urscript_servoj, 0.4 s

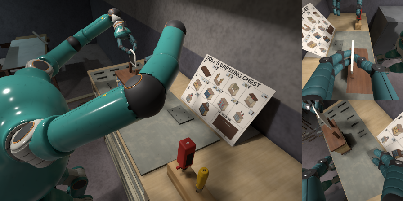R joints 143 61 -93 82 136 -67 75, 564 -24 312, 10 56 -82, 90 -41 -17, 102, tips 0 -60 145, 12 59 147, -12 58 147. L joints 88 78 -25 87 -49 87 -140, 524 209 307, 4 -79 -61, -100 -1 -6, 0, tips 0 8 145, 12 -9 146, -12 -8 146. Torso joints 383. Base. Camera 199 -667 689, 36 71 -60, 89 -45 0
servoj([2.4977, 1.0620, -1.6154, 1.4233, 2.3741, -1.1769, 1.3171]) # right
rq_move(50) # right
set_thumb([0.000, -0.060, 0.145]) # right
set_index([0.012, 0.059, 0.147]) # right
set_middle([-0.012, 0.058, 0.147]) # right
servoj([1.5352, 1.3685, -0.4426, 1.5270, -0.8606, 1.5207, -2.4386]) # left
rq_move(255) # left
set_thumb([0.000, 0.008, 0.145]) # left
set_index([0.012, -0.009, 0.146]) # left
set_middle([-0.012, -0.008, 0.146]) # left
set_torso([0.383])
set_base([0.000, 0.000, 0.0000])

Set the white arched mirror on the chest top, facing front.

rq_move(48) # right
set_thumb([0.000, -0.061, 0.145]) # right
set_middle([-0.012, 0.059, 0.147]) # right
servoj([1.5224, 1.3701, -0.4407, 1.5334, -0.8612, 1.5140, -2.4448]) # left
set_thumb([0.000, -0.007, 0.138]) # left
set_index([0.012, 0.002, 0.141]) # left
set_middle([-0.012, 0.007, 0.139]) # left
set_base([0.000, 0.000, 0.0001])
